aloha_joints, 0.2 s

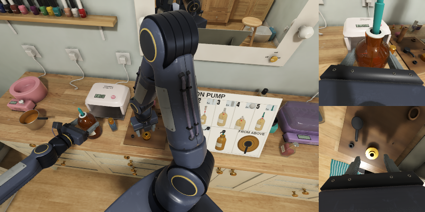R joints -17 31 -30 129 -13 22 22, 340 -246 70, 0 0 -100, -33 -95 0, 64. L joints 33 81 53 99 0 -1 -95, 549 -68 103, 40 -86 -34, -91 -42 0, 78. Torso joints 583. Base. Head -42 53. Camera 29 -50 749, 45 -41 -80, -67 -74 0
[0.580, 1.408, 0.929, 1.731, 0.002, -0.015, -1.661, 0.71, -0.299, 0.534, -0.528, 2.248, -0.227, 0.377, 0.382, 0.58, 0.583, 0.000, 0.000, 0.000, -0.738, 0.920]

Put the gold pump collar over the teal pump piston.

[0.579, 1.408, 0.929, 1.730, 0.001, -0.016, -1.661, 0.65, -0.293, 0.555, -0.528, 2.253, -0.233, 0.344, 0.377, 0.58, 0.583, 0.000, 0.000, 0.000, -0.737, 0.920]
